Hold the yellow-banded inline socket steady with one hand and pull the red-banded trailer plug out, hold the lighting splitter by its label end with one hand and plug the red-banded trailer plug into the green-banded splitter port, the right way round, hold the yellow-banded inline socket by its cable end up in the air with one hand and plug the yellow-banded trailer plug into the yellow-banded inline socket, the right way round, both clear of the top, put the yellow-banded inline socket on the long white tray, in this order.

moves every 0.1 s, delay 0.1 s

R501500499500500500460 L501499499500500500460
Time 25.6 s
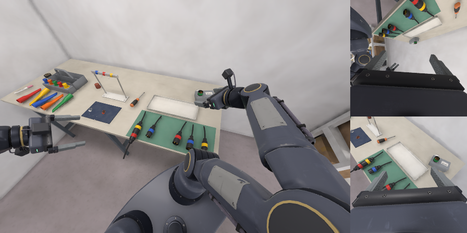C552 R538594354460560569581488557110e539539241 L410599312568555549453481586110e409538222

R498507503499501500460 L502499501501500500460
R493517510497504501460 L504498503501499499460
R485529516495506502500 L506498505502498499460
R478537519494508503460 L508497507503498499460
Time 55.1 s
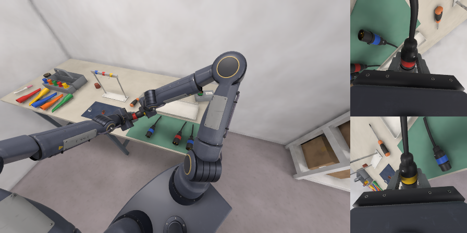C552 R455638368462583540548555431040e545550334 L442641361525567569456444570037e405554260

L488504493498496501500
L486502494497504506500
L485503494498499503500
L487505492499491497500
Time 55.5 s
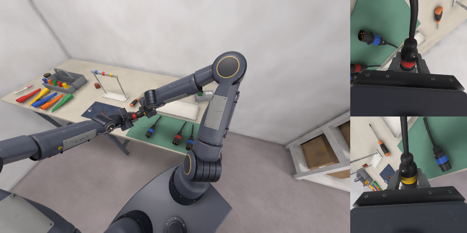C552 R456638368462584540548554431040e545550334 L442641360525567570455444570037e405554260

L488504492498495501500
L486502494497503506500
L486503494498499503500
L498500496501494496500
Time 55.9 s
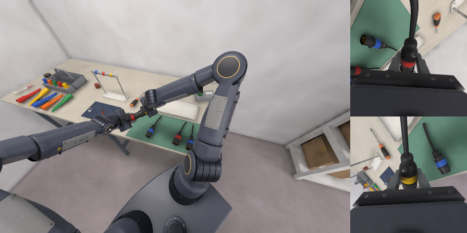C552 R458638369465584541548554431040e545549334 L438642359522569569455444570037e405554260

L502499498500499499500
L500498500499506505500
L497500499500502501500
L501501497501494495500
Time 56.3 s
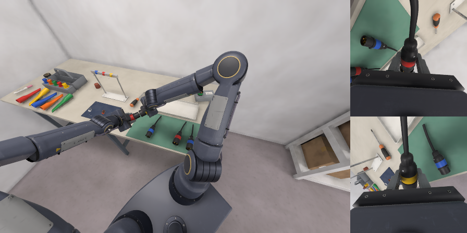C552 R458638369465584542548554431040e545549333 L438642359522569569456444570037e405554259

L501499497501498499500
L500497500499506505500e478514497
L498499499500502501500
L499501497501494495500
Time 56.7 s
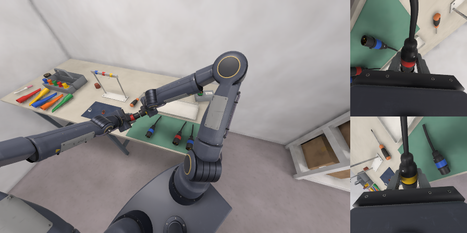C552 R458638369465584542548554431040e545549334 L438643359522569569454445570037e403555259

L502499498501498499500
L500497500499506505500
L498499499500502502500
L499501497501493495500
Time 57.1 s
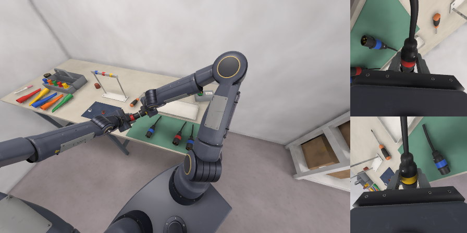C552 R458638369465584542548554431040e545549334 L437642359522569569456445570037e403555259

L503499498501497497500
L500497500499506504500
L496498500499505504500e479514496
L499500497501495497500
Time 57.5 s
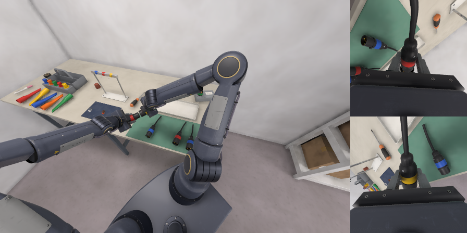C552 R458638369465584542548554431040e545549334 L437643359522569568455445570037e401557259

L503499497502493495500
L502497498501499499500
L498498500500503502500
L498499500500503502500
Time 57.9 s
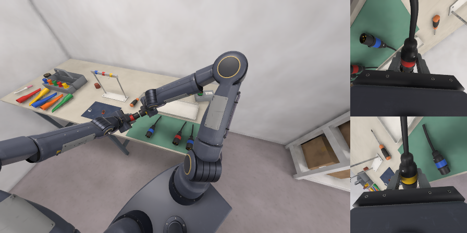C552 R458638369465584542548554431040e545549333 L437642359521568570451445568037e405553259

L500499499
hold
L501499498
R504501499498500500500 L497499496500501501500
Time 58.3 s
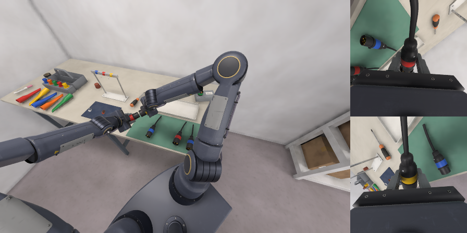C552 R458638369465584542548554431040e545549333 L437642359522568570452445569037e404554259

R510506499495498499500 L491497493501502502500
R517516494492497498500 L490496492502505504500
R522528483488495498500 L495493493503509506500
R524536473486494498500 L501491495504512508500
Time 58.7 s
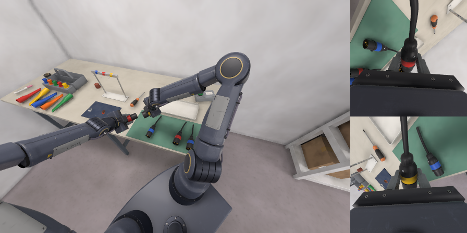C552 R464645367466589531552545427040e549551334 L434641356523568570460441570037e397557255

R523539468486494498500 L506488497505513509500
R522540467487495497500e512521516 L511486498505513509500
R523541467486495497500 L514484499505513509500
R524541471485494497500 L515483499506513509500
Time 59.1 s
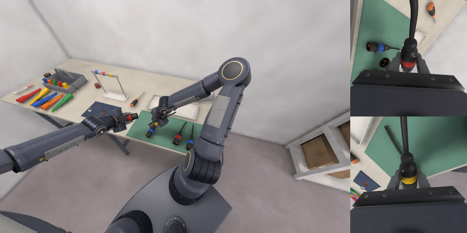C552 R472659356467593513558531425040e553556338 L437636356527566570479433571037e393560252

R523538479485494498500 L516483499506513509500
R518531488488495498500 L514485499505512508500
R510524494 L511488499504510506500
R503514498 L506492498503506504500
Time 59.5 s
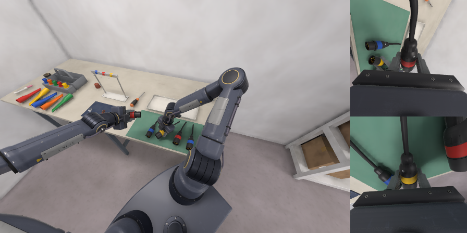C552 R480674348469595492564515425040e559569345 L443630356531565570500427568037e390562251

R500506499500500500500 L502496498502503502500
hold
L500499499
hold
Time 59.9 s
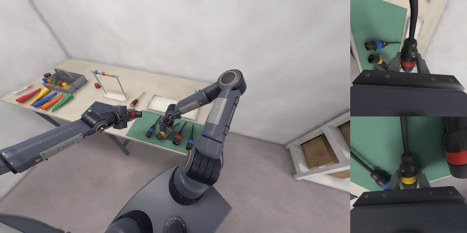C552 R481677348469595491564514425040e560572347 L444629356532564570505425566037e389563251

R500499499500500500518
hold
hold
R500499499501500499500
hold
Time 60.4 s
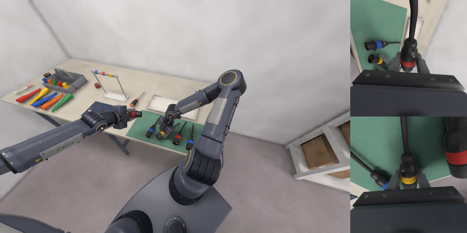C552 R481677348469595491564514425040e559572347 L444629356532564570505425566037e389563251

hold
hold
hold
hold
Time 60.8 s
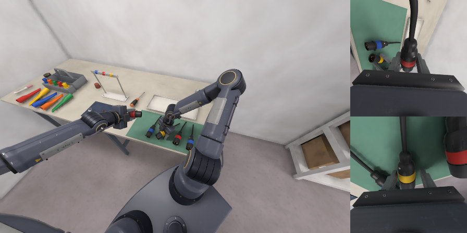C552 R481677348470595492565514425058e559572347 L444629356532564570505425566037e389563251

hold
R502492500 L505498500501501501500
R505480502 L513496504502504503500
R510471505500502499540e514485483 L522493508504507505500
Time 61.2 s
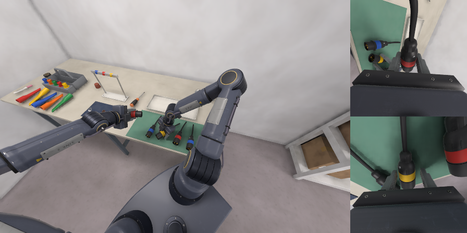C552 R482674349470595492564514425058e561570345 L446628357533564570508425565037e390563252

R514470508501505496540e510480480 L528491510505509507500
R522476516501509494540e508480480 L531490511506510508500
R532483528502511493540e508483481 L531490511506511508500
R540490536502511493530e511490484 L530490511506511508500
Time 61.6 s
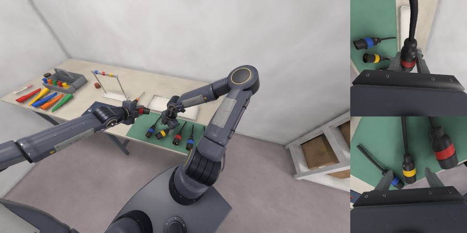C552 R489664354475597495558511419088e564563339 L457625361535562570523422558037e394562258

R542492539502509493500e511495487 L530491511506510508500
R543493540502508494500e511499490 L530491510506511508500
R543493540502508495500e510501493 L528492509507511507500
R542494539502507495500e509503496 L525492508507510507500
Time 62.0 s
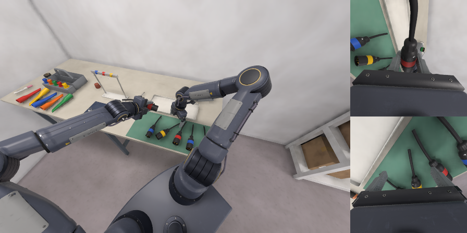C552 R508661373484599501547509412110e570561332 L470622366540561569541421545037e399565267

R542494540502507495500 L525492507507510508500
R542494540502506496500 L525493506507510508500
R542495540503506496500 L524493506507511508500
R541495538503506496500 L521494506507510507500
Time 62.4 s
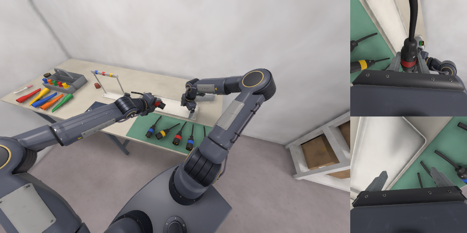C552 R525659389490599505539508408110e573563331 L481619370543558569556423530037e404567273

R542495539503507496500 L521494505507510507500
R542495539502507496500e506517509 L520494504508510508500
R542495539503506496500 L519495504508510508500
R542495540503506497500 L518496503508510508500
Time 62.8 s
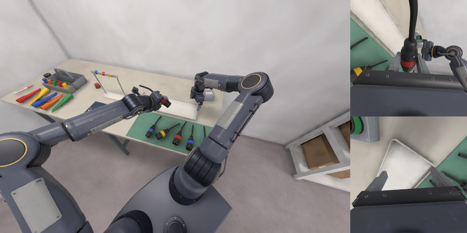C552 R543657406496600508531509405110e575569334 L489617372547556568568428514037e407569277

R542496540503506496500 L517496502508510507500
R541496539503507496500 L516495502508510507500
R541496539504507496500 L515497502508510507500
R542497540504508496500 L514497501508509508500
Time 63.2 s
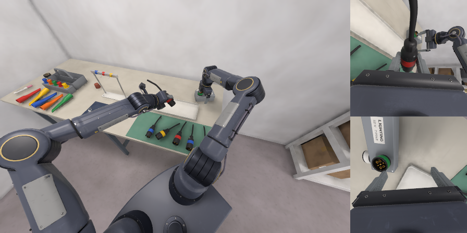C552 R558656420501599511524511403110e574575339 L495616373550554567575433498037e409572280

R543498541505509495500 L513498500509509508500
R537500536505509495500 L511498499508508507500
R531500529505509495500 L508498498506507505500
R521500519504507496500 L505498498504505504500
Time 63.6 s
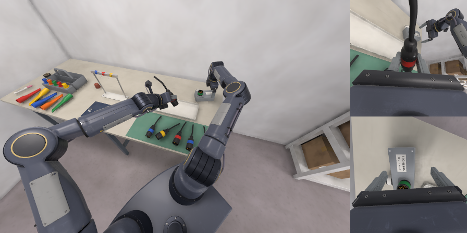C552 R575656436508598516512515402110e570586347 L500616374553552567580443481037e411573282

R511500510503505497500 L502499498503503502500
R504499503 L501499498
hold
hold
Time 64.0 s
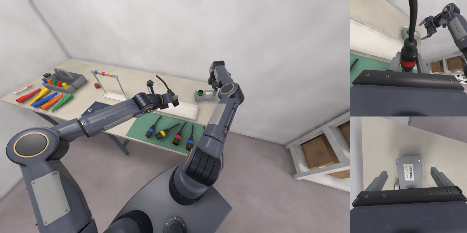C552 R580656440513597519507518402110e567591351 L501616374554551567580446476037e411574283

R499499499501500500500
hold
hold
R501510499499500500500 L503496497503503503500
R503521501 L506493496506507506500
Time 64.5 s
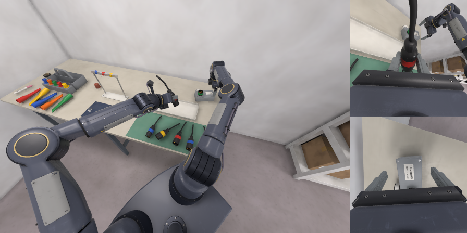C552 R580657441513597519507518402110e567592352 L501616374554551567581446476037e411574283

R504530503499500500500 L509491495509509508500
R505530504499500499500 L509489494511511508500
R504529503 L511488492512512509500
R503524502 L510488493512511510500
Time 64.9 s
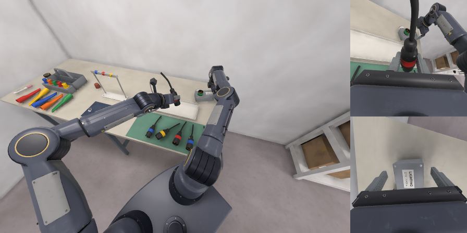C552 R581669442513598517507516402110e564602355 L505612372558549565581460458037e411576283

R503516501 L510490494510509508500
R502511500 L508491495508508506500
R500505500 L504495496505505503500
R499501499
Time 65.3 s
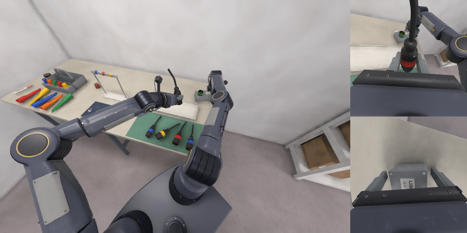C552 R582676443513598517507516402110e562607357 L508609371561547564579475443037e411576284

hold
R500498498500500500460
R500498498500500500460
R499499498500500500460
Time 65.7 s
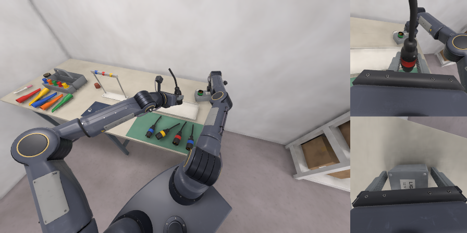C552 R582676444513598517507516402110e561608357 L508609370561546564578475443037e411576284

hold
hold
R500498498501500500460
R500499498501500500490
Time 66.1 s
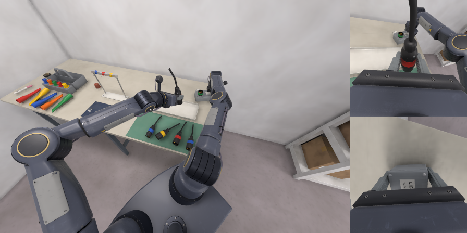C552 R582677444513598517507516402086e561608357 L509609370561546564578475443037e411576284

R500499498501501500490
R499500498500500500490
R499500499
hold
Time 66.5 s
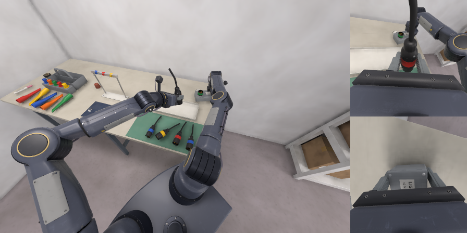C552 R582676443513598517507516401085e562607357 L509609370561546564578475443037e411576284

hold
hold
hold
R509499491501502500500 L501508501503502503500
R519499481501504500500 L506518504506505505500
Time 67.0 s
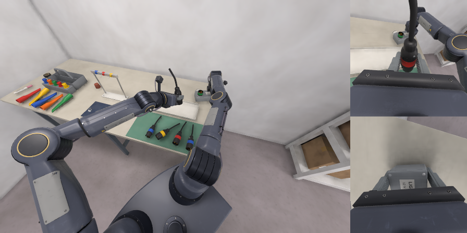C552 R582676443513598516507515401085e561608357 L509609370561546564578475443037e411576284

R528500467501507501500 L522524509507506505500
R528500458500508501500 L538523512506505504500
R523500451500508501500 L547522513506504504500
R515500446499508500500 L549523513505504504500
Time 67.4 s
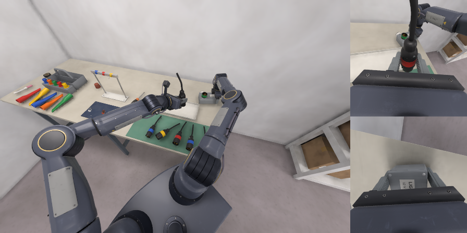C552 R593676430515598515497516401085e579594344 L519619375563545563575486435037e423583292

R505500445499508500500 L548523512505503503500
R498500446499507500500 L547524512504502502500
R492500446500506500500 L547525511504502502500
R488500445500506500500 L548528511504503503500
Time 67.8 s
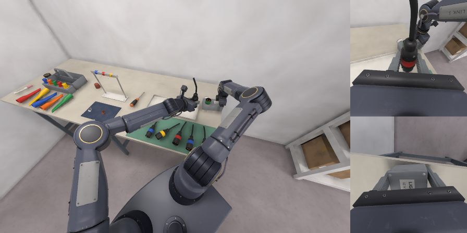C552 R594676411516598513487515402085e584582334 L537627380564544563572493431037e436588297

R484500448500506500500 L545529510504503503500
R482501451499505500500 L541530509504502502500
R482501457499504500500 L527526505
R485501466500503500500e496484489 L512518502
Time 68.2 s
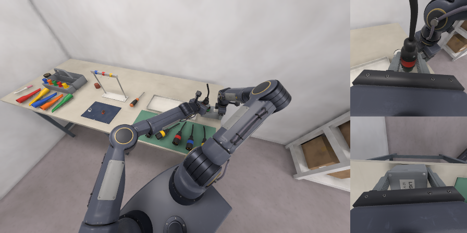C552 R588676390517598512479515403085e583567324 L556640385565543562569499428037e456600300

R489500477500502500500 L502510500
R493500487500501500500 L501505499
R497500494 L500501499
R499500497
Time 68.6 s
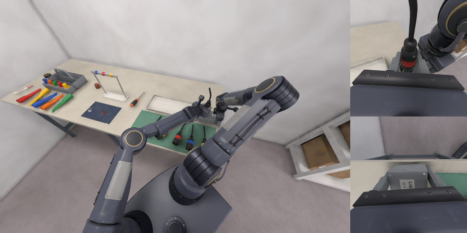C552 R583677380517598510475514404085e581562320 L559647386565543563569500428037e461605300

hold
hold
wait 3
L499499497
hold
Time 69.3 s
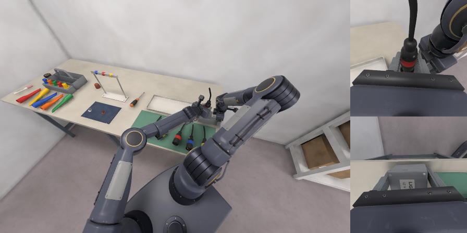C552 R583677379517598510475514404085e581562320 L559647386565543563570500428037e461605300

hold
hold
L499500498
L499502498500501500500
L499504497501501500500
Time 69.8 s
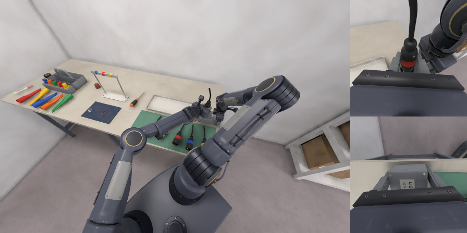C552 R583677379517598510475514404085e581562320 L559647385565543563569500428037e460604300

L499505497501501500500
L500505497
L500505498
L500505498
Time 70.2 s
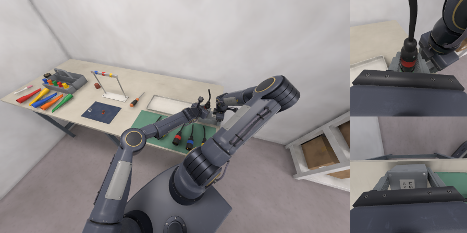C552 R583677379517598510475514404085e581562320 L558649385566542562569500427037e460606301

L499505498
L499504498
L499504499
hold
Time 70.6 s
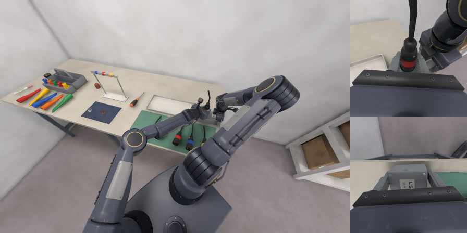C552 R583677379517598510475514404085e581562320 L558652385566542562568500427037e460608301

hold
hold
L499501498
L499507498500500501500
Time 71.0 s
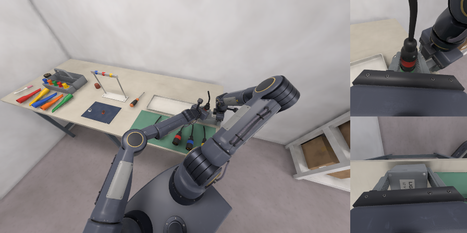C552 R583677379517598510475514404085e581562320 L558652385566542562568500427037e460608301

L499514497499500502500
L498518496498500502500
L498522495
L498526494497499504500
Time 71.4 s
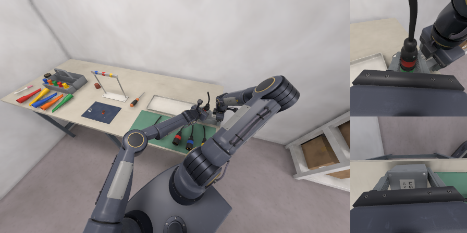C552 R583677380517598510475514404085e581562321 L558654385566542562568500427037e461609301

L498530494496499505500
L498529494
L497528493496500505500
hold
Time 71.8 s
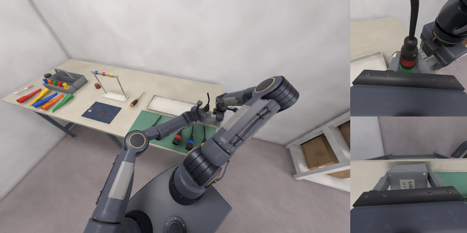C552 R583677380517598509475513404085e581562322 L559656386566541563569500427037e462610301

hold
L498519495496500504500
L499512497497500503500
L499505498498500502500
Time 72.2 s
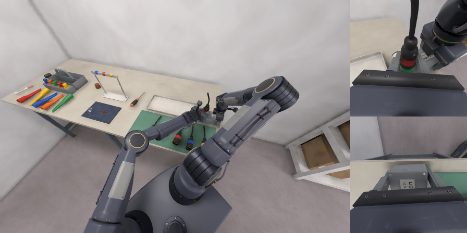C552 R583677380516598509475513404085e582562322 L559656386566541563569500427037e462610301

L500500499499500501500
L500498499500500501500
hold
hold
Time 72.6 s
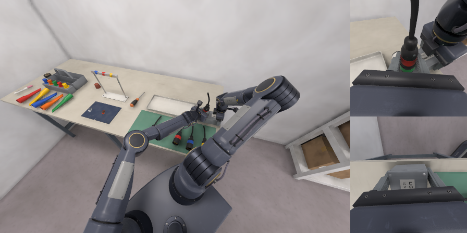C552 R583677379516598509474513404085e581562321 L559656385566542562568500427037e461610301

hold
L499498499500500501516
hold
hold
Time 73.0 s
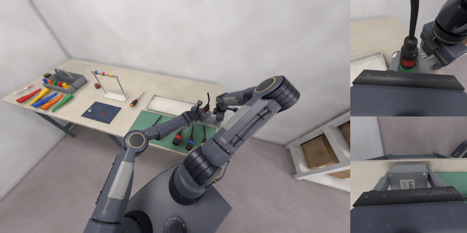C552 R583677379516598509474513404085e581562320 L558656385566542562568500427037e461610301

hold
L500500497500500500500
hold
L498494495
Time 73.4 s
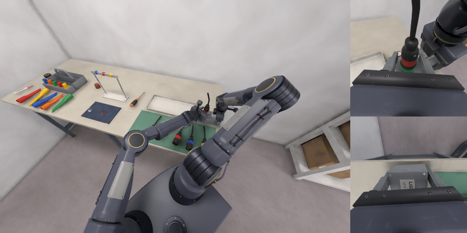C552 R583677379517598509474513404085e581562320 L558656385566542562568500427053e461610301

L493485492
L487476486500500500505e478477500
L482470482e470477500
R502500505 L482469481497498498500
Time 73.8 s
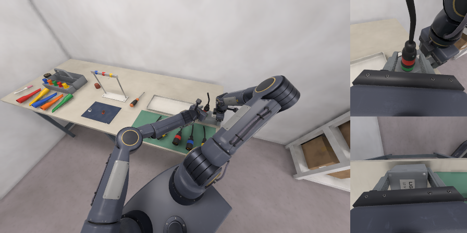C552 R583676379517598509475513404085e581562320 L554647381566542562568500427058e453601301

R505500511 L485477483492496495500
R509500520502498499500 L487485485488494493500
R512500527502498499500 L486489485485492492500
R513500531502498499500 L486493484485492491500
